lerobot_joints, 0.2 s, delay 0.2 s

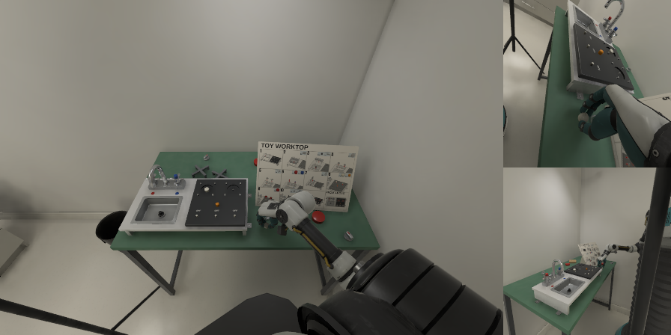R joints -10 28 108 42 -61 -24, 385 -301 855, 0 0 -100, 87 50 0, 13, tips 15 32 124, 24 60 126, 6 60 125, -10 40 60, -21 40 55. Torso joints 463. Base. Head -30 44. Camera 61 -46 1569, 62 -36 -70, -50 -87 0
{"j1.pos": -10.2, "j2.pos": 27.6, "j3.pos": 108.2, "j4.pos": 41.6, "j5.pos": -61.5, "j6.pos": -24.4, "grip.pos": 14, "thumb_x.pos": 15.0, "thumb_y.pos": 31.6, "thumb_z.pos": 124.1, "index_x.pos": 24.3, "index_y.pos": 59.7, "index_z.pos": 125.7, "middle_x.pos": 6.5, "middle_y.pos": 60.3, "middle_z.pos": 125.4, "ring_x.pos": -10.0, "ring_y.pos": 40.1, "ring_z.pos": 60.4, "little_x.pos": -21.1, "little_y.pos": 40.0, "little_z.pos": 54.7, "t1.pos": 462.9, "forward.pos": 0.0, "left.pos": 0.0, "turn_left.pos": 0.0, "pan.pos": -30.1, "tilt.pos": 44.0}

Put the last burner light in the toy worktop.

{"j1.pos": 3.9, "j2.pos": 18.3, "j3.pos": 106.5, "j4.pos": 27.5, "j5.pos": -73.4, "j6.pos": -13.5, "grip.pos": 0, "thumb_x.pos": 17.0, "thumb_y.pos": 42.6, "thumb_z.pos": 121.1, "index_x.pos": 23.2, "index_y.pos": 53.4, "index_z.pos": 123.7, "middle_x.pos": 6.1, "middle_y.pos": 55.8, "middle_z.pos": 123.7, "ring_x.pos": -10.0, "ring_y.pos": 41.1, "ring_z.pos": 57.6, "little_x.pos": -21.1, "little_y.pos": 41.0, "little_z.pos": 52.3, "t1.pos": 462.9, "forward.pos": 0.0, "left.pos": 0.1, "turn_left.pos": 0.0, "pan.pos": -29.9, "tilt.pos": 44.0}
